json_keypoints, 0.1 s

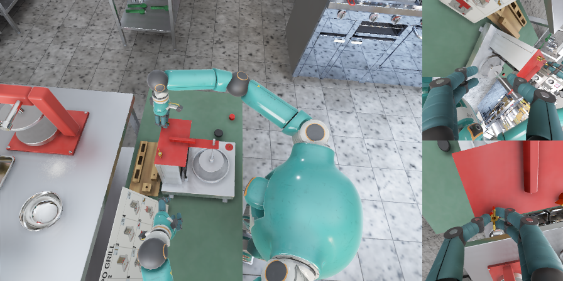R 598 -173 331, -1 5 -100, -11 99 5, 4, tips 0 -12 144, 12 10 146, -12 9 146. L 421 150 335, 14 -62 -77, 63 -54 55, 51, tips 0 34 146, 12 -33 147, -12 -33 147. Base. Camera 273 290 1174, 12 -47 -88, -94 -34 5
{"right": {"points": [598.6, -179.3, 451.3, 599.1, -185.2, 330.8, 596.6, -161.4, 332.0], "thumb": [0.0, -11.5, 144.2], "index": [11.5, 10.0, 146.4], "middle": [-11.5, 9.2, 145.9]}, "left": {"points": [404.3, 224.9, 427.5, 443.3, 130.8, 354.8, 398.6, 169.0, 315.8], "thumb": [0.0, 34.4, 145.5], "index": [11.5, -33.4, 147.0], "middle": [-11.5, -32.9, 146.6]}, "base": [0.0, 0.0, 0.000]}

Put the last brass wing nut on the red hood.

{"right": {"points": [598.5, -179.3, 449.3, 598.9, -183.3, 328.9, 596.8, -163.4, 329.9], "thumb": [0.0, 9.6, 133.3], "index": [11.5, -6.8, 138.4], "middle": [-11.5, -6.0, 138.7]}, "left": {"points": [404.4, 224.9, 427.5, 443.2, 131.0, 354.6, 398.8, 169.0, 315.8], "thumb": [0.0, 34.2, 145.5], "index": [11.5, -34.0, 147.0], "middle": [-11.5, -32.6, 146.6]}, "base": [-0.1, 0.0, 0.000]}
